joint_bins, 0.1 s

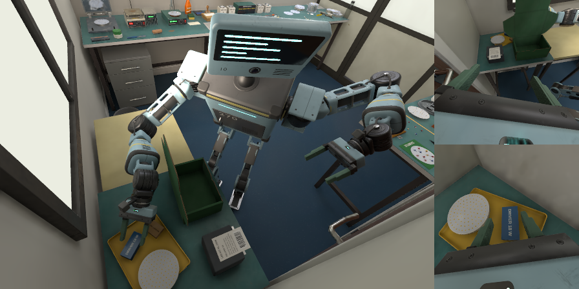R joints 91 25 -57 82 -149 61 36, 740 -140 60, 74 16 -65, 23 -97 2, 59. L joints 91 134 -53 139 -14 41 -83, 333 347 286, 60 -64 -48, -80 -54 -28, 110. Torso joints 336. Base. Camera 847 150 828, -62 -20 -75, -40 91 9

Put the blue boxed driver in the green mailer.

127 126 128 122 127 125 127 131 128 128 128 128 128 128 128 255 128 128 128 128
